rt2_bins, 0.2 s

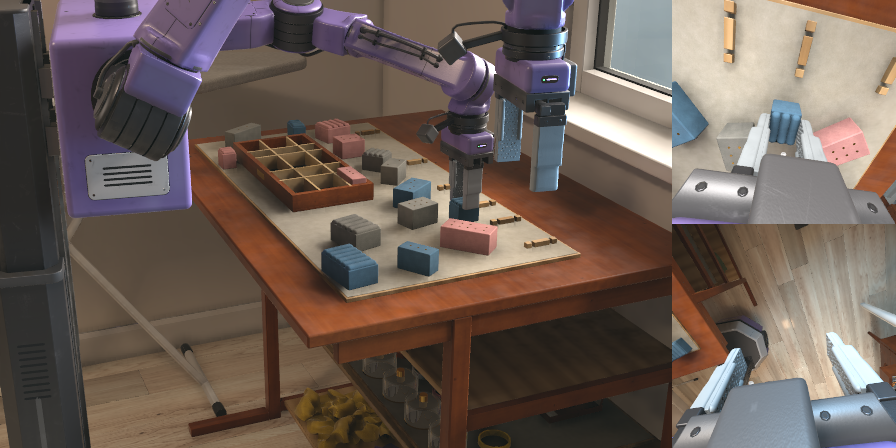R 476 -489 317, 0 0 -100, 0 -100 0, 94. L 608 67 65, 0 0 -100, 20 -98 0, 33. Base. Camera 46 -1490 679, 20 91 -37, 98 -21 -1

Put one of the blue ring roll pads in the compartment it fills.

0 128 128 128 128 128 128 0 112 150 148 128 128 128 193 128 128 128
